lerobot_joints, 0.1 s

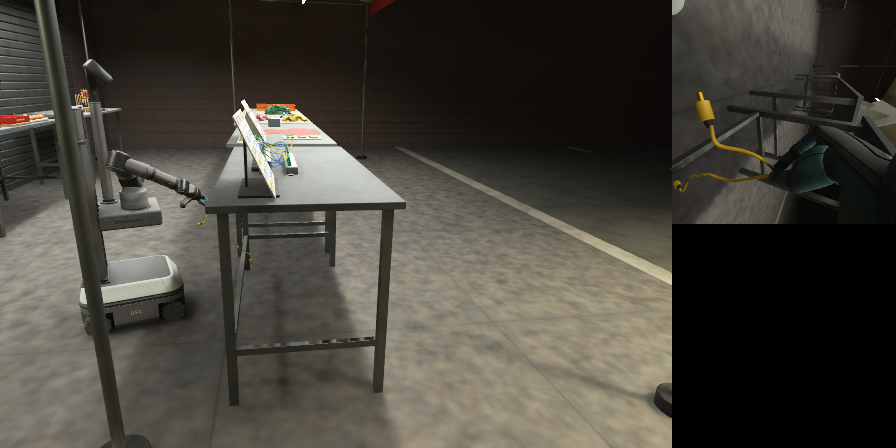R joints 110 62 75 137 -19 10 -126, 425 -93 568, 69 -18 -71, 25 97 0, 0, tips 13 34 105, 14 45 106, 5 38 52. Torso joints 222. Base. Camera 20 -2366 1203, 43 85 -31, 90 -44 2
{"j1.pos": 109.7, "j2.pos": 62.1, "j3.pos": 75.2, "j4.pos": 137.3, "j5.pos": -18.9, "j6.pos": 10.2, "j7.pos": -125.8, "grip.pos": 0, "thumb_x.pos": 13.4, "thumb_y.pos": 33.9, "thumb_z.pos": 104.7, "index_x.pos": 14.5, "index_y.pos": 45.5, "index_z.pos": 106.1, "middle_x.pos": 5.5, "middle_y.pos": 37.7, "middle_z.pos": 52.5, "t1.pos": 222.4, "forward.pos": 0.0, "left.pos": 0.0, "turn_left.pos": 0.0}

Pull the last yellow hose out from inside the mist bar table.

{"j1.pos": 110.6, "j2.pos": 61.5, "j3.pos": 76.5, "j4.pos": 137.7, "j5.pos": -18.7, "j6.pos": 10.8, "j7.pos": -125.1, "grip.pos": 0, "thumb_x.pos": 14.2, "thumb_y.pos": 51.2, "thumb_z.pos": 97.6, "index_x.pos": 16.9, "index_y.pos": 26.6, "index_z.pos": 97.7, "middle_x.pos": 5.5, "middle_y.pos": 37.2, "middle_z.pos": 52.8, "t1.pos": 247.4, "forward.pos": -0.1, "left.pos": 0.0, "turn_left.pos": 0.0}
